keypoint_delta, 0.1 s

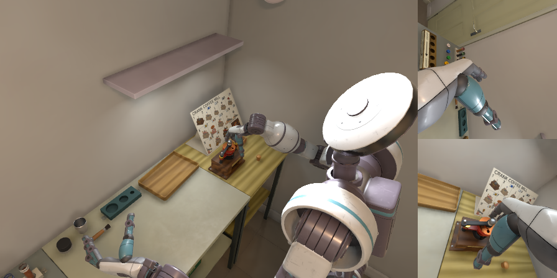R 184 1004 1179, -1 100 0, -54 0 84, 86, tips 22 -14 152, 22 131 152, 9 54 93. L -265 749 476, -40 -11 91, 87 -36 34, 119, tips 21 14 152, 30 -130 154, 6 -130 154. Base. Camera 2001, 3 63 78, 100 -4 0

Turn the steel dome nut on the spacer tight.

R515501508499501503503501495t500500500i499499500m500500499 L499501500
